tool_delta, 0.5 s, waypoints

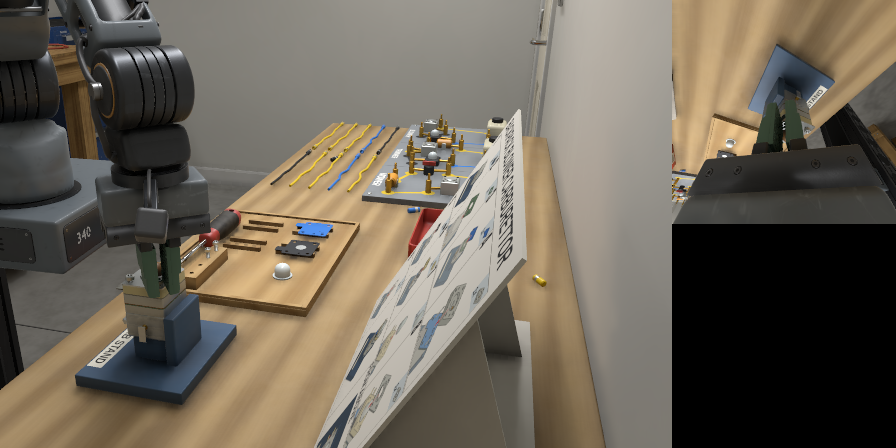R -171 284 580, 0 100 0, -90 0 -43, 8. Base. Camera 1221, 0 36 93, 100 -1 0

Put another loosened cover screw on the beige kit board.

R495499453500500500499 B500500500
